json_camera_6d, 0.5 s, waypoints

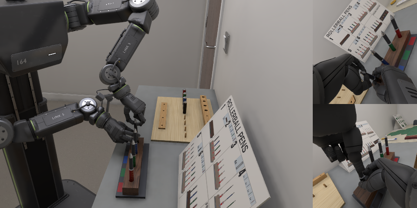R -76 115 948, 79 36 50, 32 45 -83, 7, tips 12 29 105, 20 47 105, 4 49 105, -9 36 47, -18 35 43. L -74 76 928, 3 86 51, -90 -20 39, 1, tips 16 -30 90, 15 -49 92, 6 -38 52, -8 -36 47, -18 -35 43. Base. Camera 616, 2 -89 -46
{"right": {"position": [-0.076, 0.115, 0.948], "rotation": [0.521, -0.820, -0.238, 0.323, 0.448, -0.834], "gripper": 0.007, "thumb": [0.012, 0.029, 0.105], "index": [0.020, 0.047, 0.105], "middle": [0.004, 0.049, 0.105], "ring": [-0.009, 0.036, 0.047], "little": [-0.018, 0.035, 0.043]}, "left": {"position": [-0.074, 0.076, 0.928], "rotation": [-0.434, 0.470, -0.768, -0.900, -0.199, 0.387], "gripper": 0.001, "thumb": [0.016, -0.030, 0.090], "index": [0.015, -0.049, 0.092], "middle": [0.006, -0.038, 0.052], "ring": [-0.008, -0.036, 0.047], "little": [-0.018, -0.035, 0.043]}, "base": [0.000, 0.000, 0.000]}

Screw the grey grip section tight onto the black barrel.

{"right": {"position": [-0.074, 0.116, 0.948], "rotation": [0.520, -0.820, -0.238, 0.324, 0.448, -0.834], "gripper": 0.010, "thumb": [0.012, 0.027, 0.105], "index": [0.020, 0.050, 0.105], "middle": [0.004, 0.050, 0.105], "ring": [-0.009, 0.035, 0.047], "little": [-0.018, 0.035, 0.043]}, "left": {"position": [-0.074, 0.065, 0.922], "rotation": [-0.435, 0.470, -0.768, -0.900, -0.199, 0.387], "gripper": 0.006, "thumb": [0.016, -0.026, 0.090], "index": [0.015, -0.052, 0.091], "middle": [0.006, -0.038, 0.053], "ring": [-0.008, -0.035, 0.047], "little": [-0.018, -0.034, 0.043]}, "base": [0.000, 0.000, 0.000]}
